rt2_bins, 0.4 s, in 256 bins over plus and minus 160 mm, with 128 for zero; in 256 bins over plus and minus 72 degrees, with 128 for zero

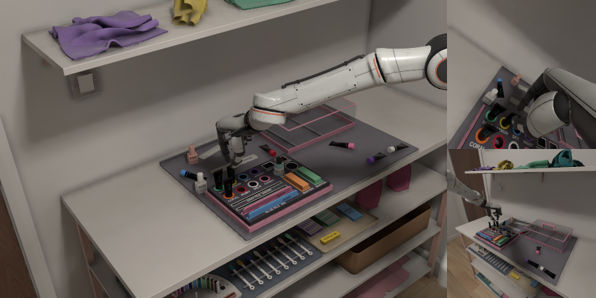R 798 118 126, 12 -9 -99, 87 -47 15, 1, tips 21 50 176, 23 84 178, 9 61 100, -14 58 92, -31 56 84. Base. Camera 153 1184 931, 45 -72 -52, -86 -51 -5

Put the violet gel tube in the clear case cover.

0 128 128 142 128 128 128 252 128 128 128 128 128 128 127 128 130 128 128 129 128 128 128 128 128 128
